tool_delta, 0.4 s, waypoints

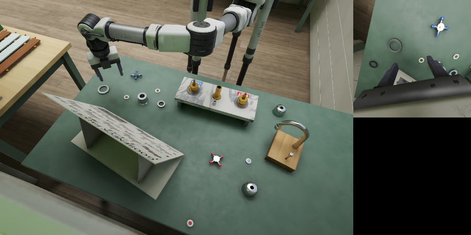R -283 607 607, 1 100 1, 93 -1 37, 76. Base. Camera 719, 0 84 54, 100 0 0

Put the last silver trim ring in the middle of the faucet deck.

R537442565501500500500 B500500500
